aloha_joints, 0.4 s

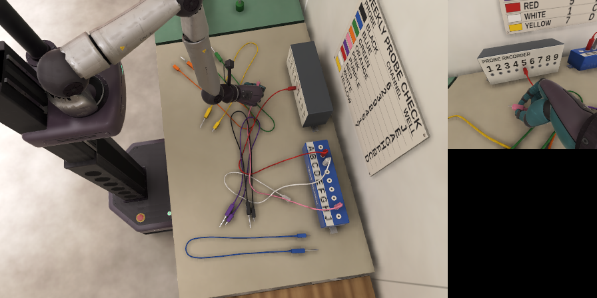R joints -26 85 -17 97 -2 -55 77, 579 136 38, 31 59 -74, 89 -46 1, 1, tips 15 36 124, 16 58 125, 7 45 63, -10 42 56, -22 41 51. Torso joints 930. Base. Camera 422 -490 1168, 0 33 -94, 99 -14 -5
[-0.455, 1.484, -0.303, 1.693, -0.040, -0.956, 1.344, 0.01, 0.015, 0.036, 0.124, 0.016, 0.058, 0.125, 0.007, 0.045, 0.063, -0.010, 0.042, 0.056, -0.022, 0.041, 0.051, 0.930, 0.000, 0.000, 0.000]

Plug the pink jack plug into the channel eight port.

[-0.633, 1.340, -0.331, 1.780, 0.698, -0.795, 1.147, 0.00, 0.018, 0.053, 0.118, 0.019, 0.041, 0.118, 0.006, 0.045, 0.063, -0.011, 0.042, 0.056, -0.021, 0.041, 0.051, 0.930, 0.000, 0.000, 0.000]
